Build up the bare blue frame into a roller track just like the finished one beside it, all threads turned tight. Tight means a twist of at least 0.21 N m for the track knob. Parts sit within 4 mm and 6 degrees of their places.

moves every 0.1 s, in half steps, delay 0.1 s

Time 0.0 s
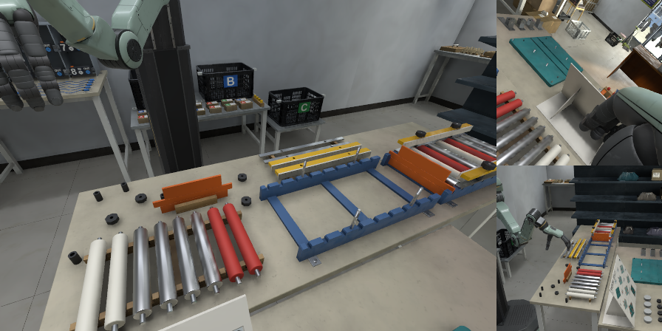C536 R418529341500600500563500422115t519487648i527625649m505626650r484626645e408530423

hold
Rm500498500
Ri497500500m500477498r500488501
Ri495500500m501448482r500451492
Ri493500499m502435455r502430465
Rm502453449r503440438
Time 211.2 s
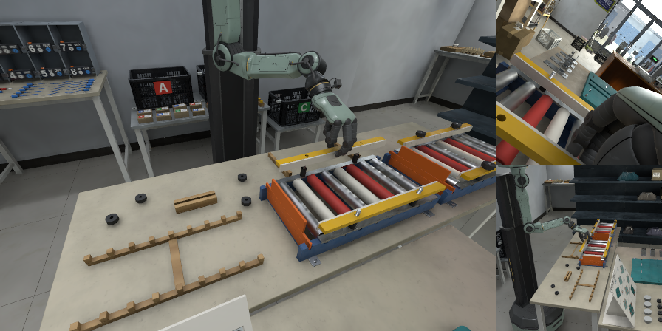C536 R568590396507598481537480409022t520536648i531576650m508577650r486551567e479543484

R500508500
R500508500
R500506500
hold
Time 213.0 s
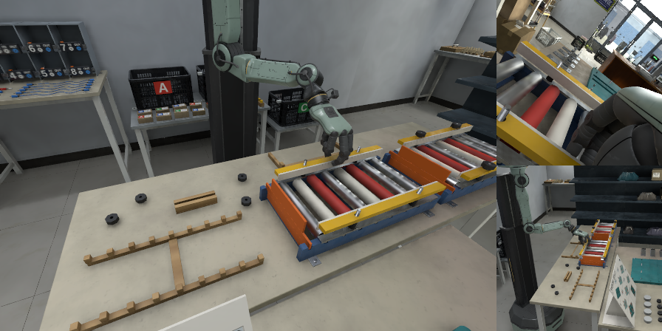C536 R568598396507598481537480409024t519534648i531577650m508577650r486551567e479543484

Rt500501500i500501500m500501500
Rt500500499i500501500m500501500
Rt500496500i500505500m500505500r500500501
Rt500492500i500509500m500508500r500498506
Ri500507500r500499506
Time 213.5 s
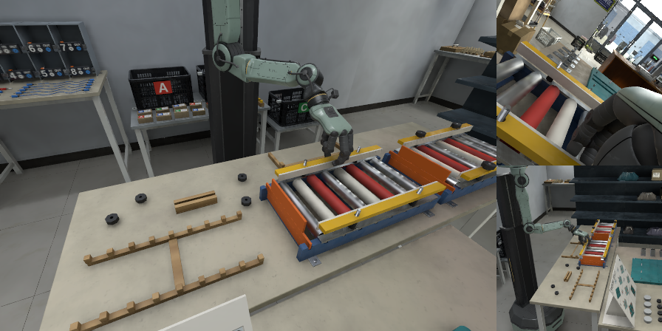C536 R568598396507598481537480409028t519532648i531579650m508580650r486551567e479543484

Rt500496500i500503500m500503500r500499506
Rr501499506
Rr501499506
R500492500
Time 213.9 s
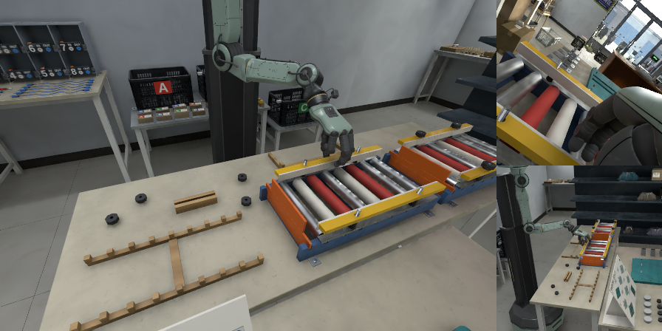C536 R568598396507598481537480409041t519526648i531586650m508586650r486549575e479543484

R500476500
R488464497502500500500
R467462491502500502500
R440468480504500502500
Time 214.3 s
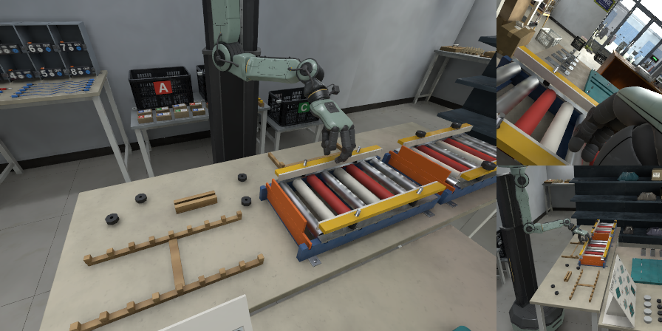C536 R567594396507598482537480409041t519526648i531586650m508586650r487549579e479543485

R412476468504500502500
R396484460504500502500
R395492456504500502500
R399496454504502502500
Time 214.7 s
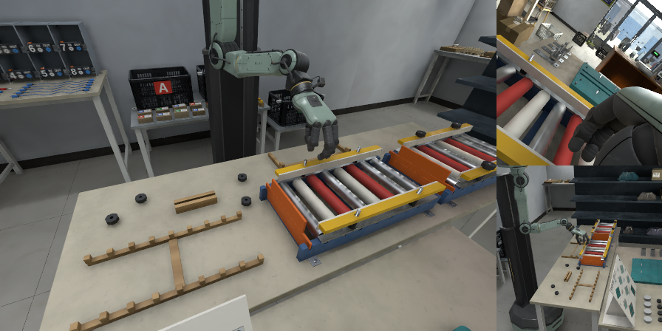C536 R549588390506599485538484409041t519526648i531586650m508586650r487549579e474543490

R401500454504502502500
R403502453
R401508454502500504500
R401516454504500504500
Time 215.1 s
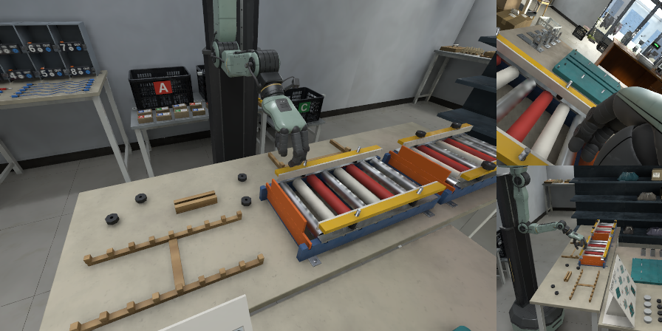C536 R527588380506599488537487408041t519526648i531586650m508586650r487549579e476543492

R409530457506500503500
R422546462507500505500
R439564468505498506500
R453576476505498506500
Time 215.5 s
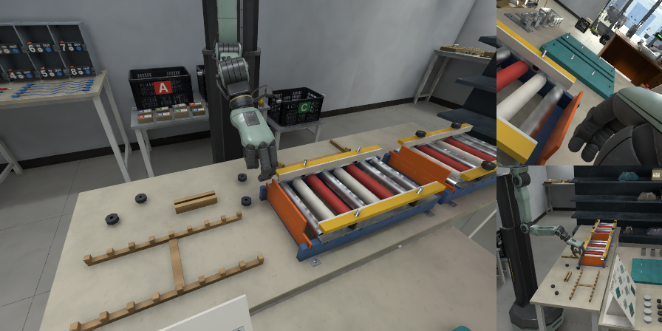C536 R507594371505600493538492408041t519526648i531586650m508586650r487549579e479543486

R471570487505498506500
R487552495
R498530498
R500512500
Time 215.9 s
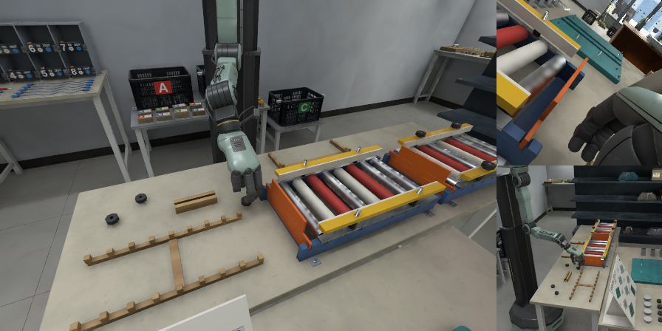C536 R500609367502600496540496408041t519526648i531586650m508586650r487549579e479543481

hold
hold
R500508502
R500520502500502500500
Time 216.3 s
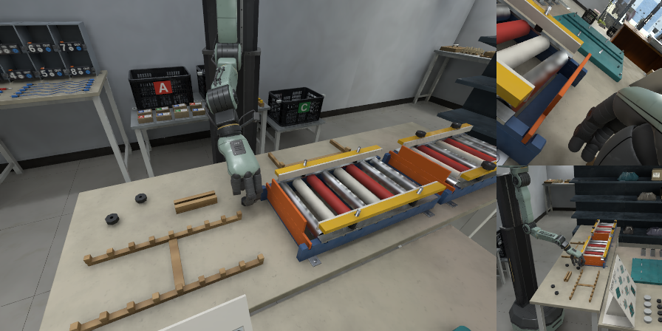C536 R500610367502600496540496408041t519526648i531586650m508586650r487549579e479543481

R502526502
R502526500
R500522500
R498516500
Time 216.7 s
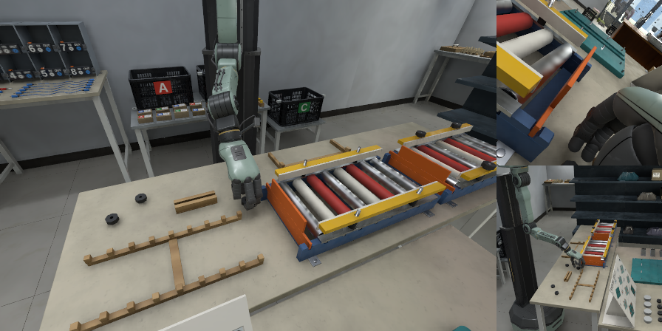C536 R500615368502600496539496408041t519526648i531586650m508586650r487549579e479543480

hold
R500502500
hold
hold
Rt500501500i500499500m500498499
